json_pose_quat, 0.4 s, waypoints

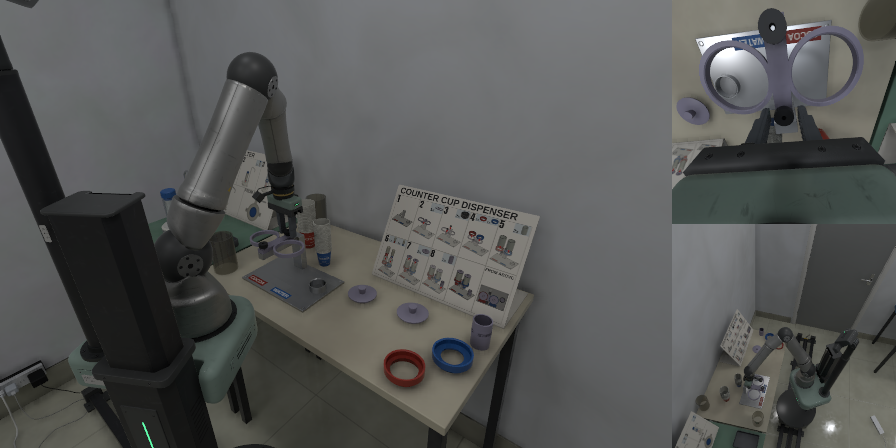R 463 -76 156, 0 0 -100, 53 85 0, 38. Base. Camera -568 -453 700, 88 19 -44, 19 -98 -5
{"arm": {"position": [0.463, -0.076, 0.156], "rotation": [0.002, 0.273, 0.962, 0.001], "gripper": 0.038}, "base": [0.000, 0.000, 0.000]}

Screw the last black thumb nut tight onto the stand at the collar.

{"arm": {"rotation": [0.001, 0.267, 0.964, 0.000], "gripper": 0.000}}
